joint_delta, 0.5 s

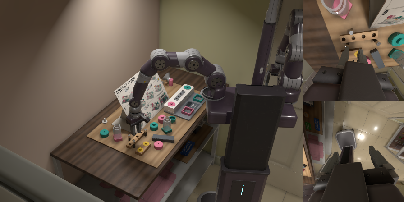R joints 3 -1 26 133 0 22 -3, 287 -198 1140, 0 0 -100, 0 -100 0, 94. L joints 98 51 25 83 0 21 -54, 5 602 957, 0 0 -100, 70 -72 0, 29. Torso joints 890. Base. Camera -1484 383 2250, 81 7 -58, 9 -100 0

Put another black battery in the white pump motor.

R500500500500499500501500 L532547479445496527489500 B500500500
